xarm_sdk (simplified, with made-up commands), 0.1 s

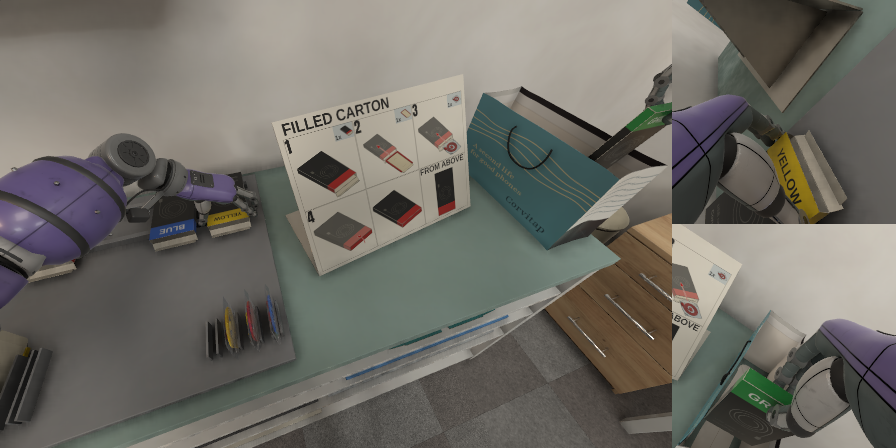R 384 -636 288, 13 0 -99, 99 0 13, 10, tips 16 33 124, 24 58 125, 6 58 125, -10 43 56. L 632 72 41, 23 0 -97, 0 100 0, 96, tips 15 10 123, 23 -102 126, 6 -104 125, -10 -40 66. Base. Head -19 49. Camera 167 -25 488, 62 -21 -76, -32 -95 0
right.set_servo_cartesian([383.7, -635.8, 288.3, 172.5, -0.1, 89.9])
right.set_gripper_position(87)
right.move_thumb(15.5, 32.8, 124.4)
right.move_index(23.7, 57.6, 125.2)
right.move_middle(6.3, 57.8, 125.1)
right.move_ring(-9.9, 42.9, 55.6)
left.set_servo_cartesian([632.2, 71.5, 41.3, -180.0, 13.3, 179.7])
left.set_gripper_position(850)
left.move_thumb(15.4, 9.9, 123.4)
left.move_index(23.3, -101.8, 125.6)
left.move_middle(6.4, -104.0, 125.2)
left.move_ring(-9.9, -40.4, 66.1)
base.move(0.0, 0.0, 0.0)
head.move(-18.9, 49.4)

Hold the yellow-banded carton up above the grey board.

right.set_servo_cartesian([394.5, -635.5, 236.2, 175.6, -0.1, 89.9])
right.set_gripper_position(0)
right.move_thumb(16.6, 41.3, 122.1)
right.move_index(22.9, 52.7, 123.4)
right.move_middle(6.2, 52.9, 123.3)
right.move_ring(-9.9, 42.5, 55.9)
left.set_servo_cartesian([632.2, 71.7, 40.2, -180.0, 13.3, 179.7])
left.set_gripper_position(677)
left.move_thumb(15.4, -3.1, 124.4)
left.move_index(23.3, -91.8, 125.6)
left.move_middle(6.5, -92.0, 125.2)
left.move_ring(-9.9, -40.5, 66.0)
base.move(0.0, 0.1, 0.0)
